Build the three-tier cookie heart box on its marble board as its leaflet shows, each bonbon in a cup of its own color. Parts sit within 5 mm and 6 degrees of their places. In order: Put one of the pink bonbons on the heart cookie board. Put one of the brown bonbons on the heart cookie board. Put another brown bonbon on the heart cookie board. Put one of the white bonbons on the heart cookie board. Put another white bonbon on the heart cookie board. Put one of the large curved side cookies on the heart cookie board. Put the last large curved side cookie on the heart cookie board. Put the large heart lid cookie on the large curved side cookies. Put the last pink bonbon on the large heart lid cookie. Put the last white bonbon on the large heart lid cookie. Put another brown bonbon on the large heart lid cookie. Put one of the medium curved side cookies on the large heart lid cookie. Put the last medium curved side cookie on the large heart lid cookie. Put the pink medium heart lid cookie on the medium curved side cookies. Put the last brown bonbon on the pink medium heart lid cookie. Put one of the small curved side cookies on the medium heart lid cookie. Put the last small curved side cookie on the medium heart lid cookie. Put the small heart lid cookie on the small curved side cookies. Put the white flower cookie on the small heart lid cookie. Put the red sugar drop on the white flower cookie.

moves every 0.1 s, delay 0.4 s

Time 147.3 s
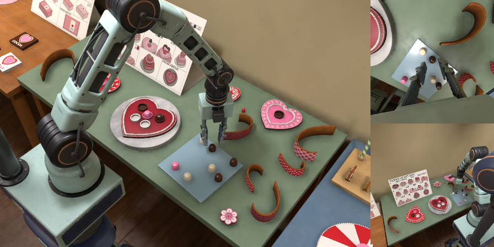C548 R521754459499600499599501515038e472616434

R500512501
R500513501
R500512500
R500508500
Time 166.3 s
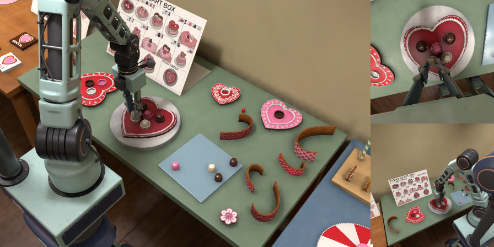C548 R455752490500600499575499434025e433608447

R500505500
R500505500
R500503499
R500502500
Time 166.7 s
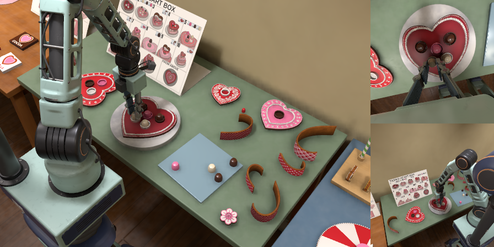C548 R455754490500600499575499434025e434609448

R500501500501500500508
hold
hold
hold
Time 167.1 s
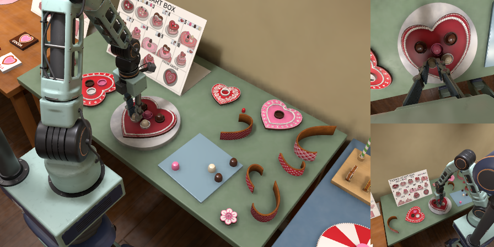C548 R455756490500600499575499434025e434610450

hold
hold
R500494500
R499486501e491494491
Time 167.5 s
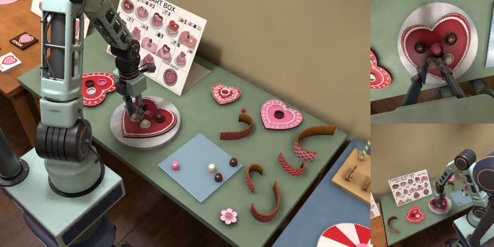C548 R455756490500600500575500434033e435610450

R493478506500499499500e486491486
R484474513500498499485
R473476523500497499500
R464483530501495499500
R459490535501494499500
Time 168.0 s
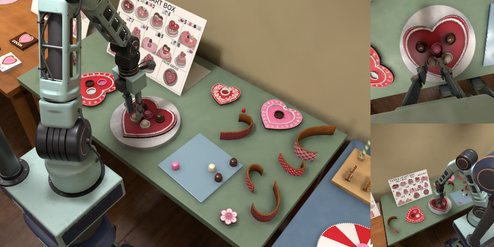C548 R455752490500600500575500434033e433609448

R458495535501495500500
R458498535501495500500
R458500536502494499500
R458502536502494499500
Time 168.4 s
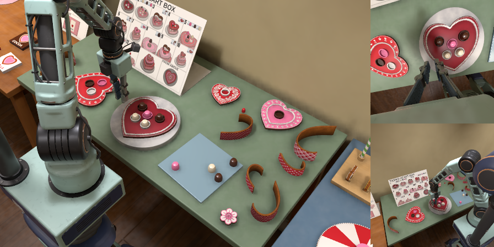C548 R442743501502600501579499439018e426606444

R458504536502495500500
R459505535502495500500
R458505535503494500500
R457505536503494500500
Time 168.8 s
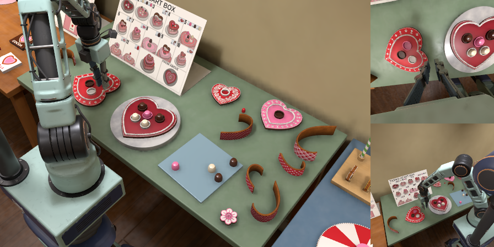C548 R423742517504600502584498446018e419610450

R459506536502495500500
R459507536502494500500e477525519
R458507536502494499500e476528519
R458507535503495499500
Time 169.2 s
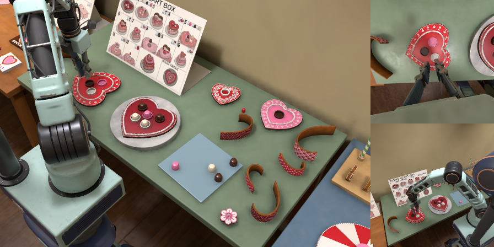C548 R405744532504600505588499453018e411618459

R458507535503495500500
R459507535502494500500
R458506535502494500500
R461505534503495500500
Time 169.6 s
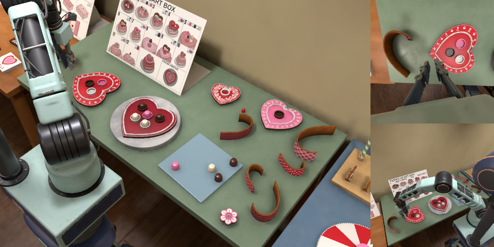C548 R389747546505600507591498459018e401629469

R466504531503495500500
R475502522502496501500
R484501514502498501500
R492499507
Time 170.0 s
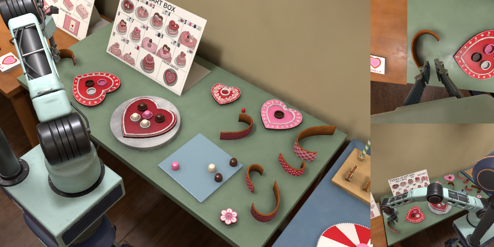C548 R368750563505599510595498468018e393646478

hold
hold
hold
hold
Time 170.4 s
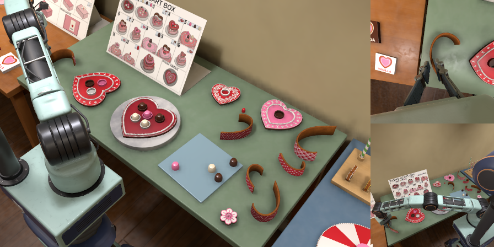C548 R359751571505599512596499472018e389663483

R501505501
R501511500500499500500
R501516500
R501516500
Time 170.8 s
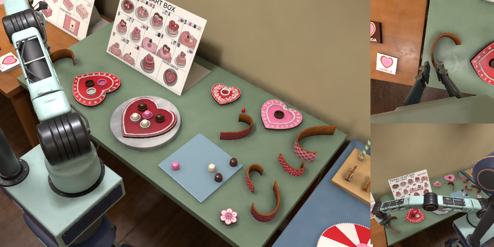C548 R359751572504599513596499472018e388663483

R500514500
R500511500
R500507500
R500503500
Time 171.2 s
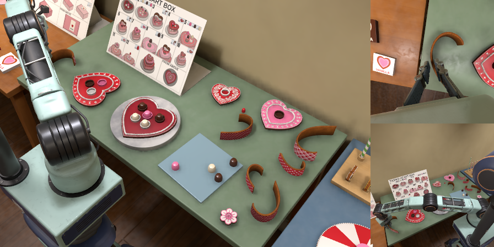C548 R359756572504599513596499473018e388665483

hold
hold
R500500500500500500490
hold
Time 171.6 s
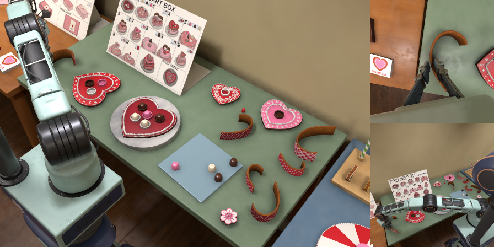C548 R359760572504599513596499473018e388667484

hold
hold
hold
hold
R502495498
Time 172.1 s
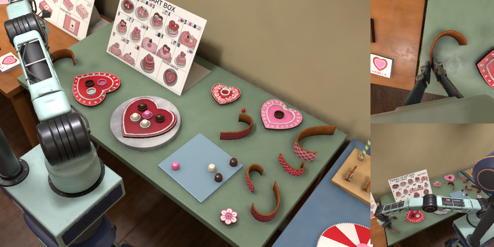C548 R359761572504599513596499473007e388667484

R506490495
R516486487
R526485478500499500500
R534484470
R539486466500499500500
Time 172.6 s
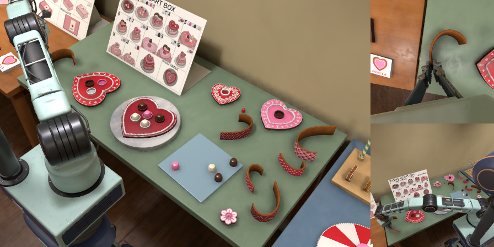C548 R359760571504599513596499473006e388666484

R541489465
R542490465499499499500
R542491464498498499500
R541492465
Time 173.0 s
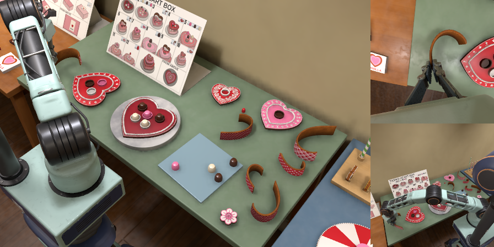C548 R369754563504599513596500474006e393646478

R541493465499499500500
R541493465
R541494465499499499500
R541494465499498499500
